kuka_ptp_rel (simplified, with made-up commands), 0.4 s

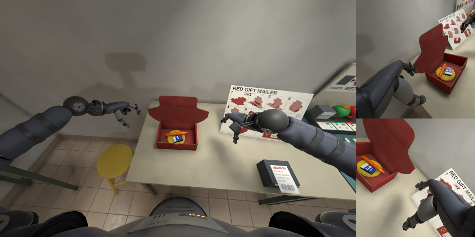R joints 36 68 -45 134 46 -72 48, 446 -242 972, 0 0 -100, 98 20 0, 96, tips 15 -13 123, 24 106 124, 6 106 126, -10 40 66, -22 39 59. L joints 41 68 -48 108 95 -44 -2, 508 228 983, -5 -40 -92, -84 51 -17, 68, tips 15 -6 125, 24 -88 125, 7 -88 126, -10 -40 66, -22 -39 60. Torso joints 735. Base. Head 0 50. Camera 127 0 1442, 64 0 -77, 0 -100 0

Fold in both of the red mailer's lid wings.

R: PTP_REL {A1 0.98, A2 0.24, A3 -0.55, A4 0.07, A5 0.51, A6 -0.08, A7 0.14}
L: PTP_REL {A1 0.57, A2 0.15, A3 -0.17, A4 0.14, A5 0.15, A6 -0.24, A7 0.29}
L: GRIP(67.4)
SET_torso({t1 -21.5})
